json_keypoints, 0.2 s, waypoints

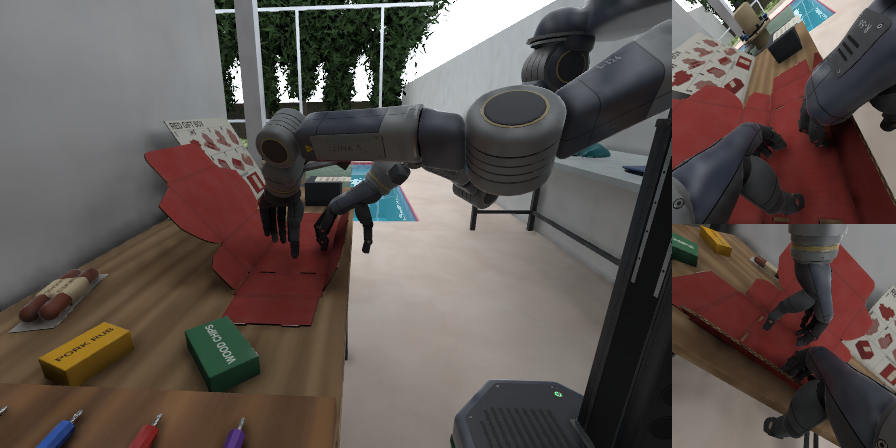R 550 6 799, 6 0 -100, 100 -3 6, 71, tips 15 4 125, 21 89 125, 4 90 125, -12 90 122, -28 92 108. L 655 40 816, -1 3 -100, -33 94 3, 73, tips 15 -4 125, 20 -89 126, 5 -94 127, -12 -90 122, -28 -92 108. Base. Camera 521 658 1064, 7 -95 -32, -100 -7 -1
{"right": {"points": [542.8, 5.8, 918.5, 504.7, 7.3, 796.1, 595.1, 4.4, 801.4], "thumb": [14.8, 4.0, 124.7], "index": [21.1, 89.5, 125.4], "middle": [4.0, 89.8, 125.1], "ring": [-12.4, 89.9, 121.6], "little": [-27.7, 91.7, 108.4]}, "left": {"points": [655.9, 36.2, 935.9, 639.4, 83.4, 817.4, 670.4, -3.9, 814.5], "thumb": [14.9, -3.9, 124.5], "index": [20.4, -88.9, 125.5], "middle": [4.8, -94.3, 127.0], "ring": [-12.5, -90.0, 121.7], "little": [-27.6, -92.0, 108.2]}, "base": [0.0, 0.0, 0.000]}

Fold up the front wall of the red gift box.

{"right": {"points": [521.6, 6.4, 920.0, 483.5, 7.1, 797.6, 573.7, 5.8, 802.8], "thumb": [14.6, 4.2, 124.3], "index": [21.1, 89.8, 125.5], "middle": [4.0, 89.7, 125.1], "ring": [-12.5, 89.7, 121.6], "little": [-27.6, 91.3, 109.3]}, "left": {"points": [629.7, 39.9, 939.2, 614.3, 86.3, 820.7, 643.0, 0.6, 817.9], "thumb": [15.1, -4.6, 124.5], "index": [21.4, -88.9, 125.5], "middle": [3.8, -89.3, 125.0], "ring": [-12.4, -90.4, 121.6], "little": [-27.5, -92.2, 108.2]}}
